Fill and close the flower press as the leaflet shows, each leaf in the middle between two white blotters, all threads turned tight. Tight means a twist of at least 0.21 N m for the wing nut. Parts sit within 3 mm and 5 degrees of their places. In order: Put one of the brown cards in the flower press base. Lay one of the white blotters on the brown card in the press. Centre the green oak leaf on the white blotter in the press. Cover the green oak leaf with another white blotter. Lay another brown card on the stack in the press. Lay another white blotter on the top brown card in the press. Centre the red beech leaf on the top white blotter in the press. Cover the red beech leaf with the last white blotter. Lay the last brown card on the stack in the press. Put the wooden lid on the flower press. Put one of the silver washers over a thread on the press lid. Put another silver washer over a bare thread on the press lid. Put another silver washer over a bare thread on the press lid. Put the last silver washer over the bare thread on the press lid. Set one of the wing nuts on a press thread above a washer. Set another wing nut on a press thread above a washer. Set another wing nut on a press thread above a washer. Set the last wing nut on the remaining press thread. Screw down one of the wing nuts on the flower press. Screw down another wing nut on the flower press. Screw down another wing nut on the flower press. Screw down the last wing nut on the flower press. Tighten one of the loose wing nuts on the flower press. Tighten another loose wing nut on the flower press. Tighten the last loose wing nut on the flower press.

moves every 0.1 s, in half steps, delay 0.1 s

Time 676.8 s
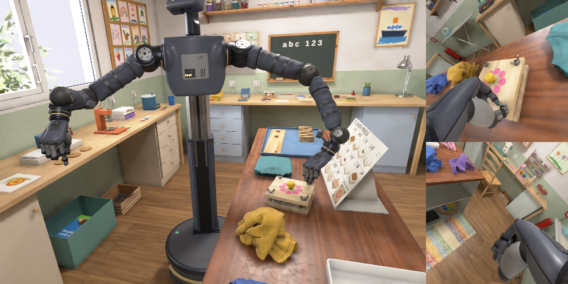C521 R375587451499600500506500400000t521544580i517548625m506543574r490540566l478539560e356553551 L598642500500600500597500524001t525464624i516441625m507456567r490458559l478459554e606540556

L498504498502524500500
L498504498500516500500
L500504500
hold
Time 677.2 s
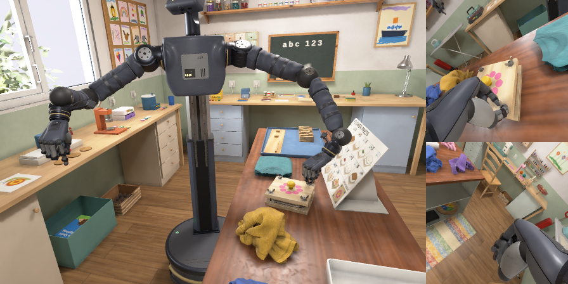C521 R375587451499600500506500400000t521544580i517548625m506543574r490540566l478539560e356553551 L598642500500600500600500509001t525464624i516441625m507456567r490458559l478459554e604542553

hold
L500504500500512500500
L500504500500522500500
L498504500500526500500
